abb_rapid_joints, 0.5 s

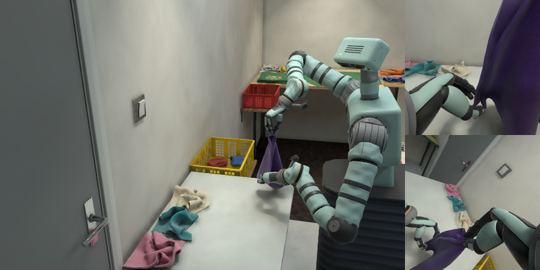R joints 115 52 -84 130 87 -76 104, 398 13 426, 7 5 -100, 85 53 9, 0, tips 10 25 104, 17 36 103, 6 39 106. L joints 15 38 -40 132 22 -64 114, 401 54 220, 18 -75 -63, -97 -24 0, 25, tips 13 -21 104, 18 -58 106, 3 -58 105. Torso joints 243. Base. Camera 214 1523 997, 28 -89 -36, -96 -29 -3
T_ROB_R: MoveAbsJ [115.2,51.7,-83.9,129.9,87.4,-75.8,104.1], vmax, fine, tool0;
T_ROB_R: g_MoveTo 0.0;
T_ROB_R: Set_thumb [10.1,25.3,104.1];
T_ROB_R: Set_index [17.1,36.4,103.4];
T_ROB_R: Set_middle [6.3,38.5,105.6];
T_ROB_L: MoveAbsJ [14.5,37.6,-40.2,131.7,22.1,-64.3,114.5], vmax, fine, tool0;
T_ROB_L: g_MoveTo 24.7;
T_ROB_L: Set_thumb [12.7,-20.7,104.5];
T_ROB_L: Set_index [17.9,-57.7,105.6];
T_ROB_L: Set_middle [3.4,-58.2,105.2];
Set_torso [242.8];
Set_base [0.0,0.0,0.0];

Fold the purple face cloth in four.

T_ROB_R: g_MoveTo 0.3;
T_ROB_R: Set_thumb [14.5,46.9,96.2];
T_ROB_R: Set_index [16.0,25.8,98.2];
T_ROB_R: Set_middle [3.9,30.8,101.0];
T_ROB_L: MoveAbsJ [15.4,37.3,-40.0,131.5,23.1,-65.0,114.5], vmax, fine, tool0;
T_ROB_L: g_MoveTo 14.1;
T_ROB_L: Set_thumb [12.7,-25.2,104.5];
T_ROB_L: Set_index [17.9,-51.2,105.7];
T_ROB_L: Set_middle [3.4,-52.8,105.2];
Set_base [0.0,0.1,0.0];
